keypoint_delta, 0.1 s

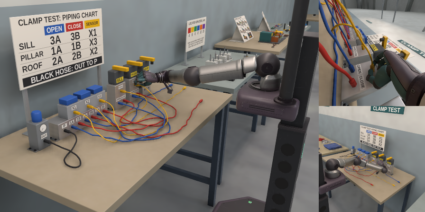R -132 574 1782, -90 43 0, -29 -61 -74, 2, tips 21 35 106, 18 59 108, 6 45 63, -10 43 56, -22 42 51. Base. Camera 671, 1 37 93, 100 -2 0

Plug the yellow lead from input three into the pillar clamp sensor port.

R498503506496495496499500503t498523485i505479486m500500500r500501499l500500500 B500500500
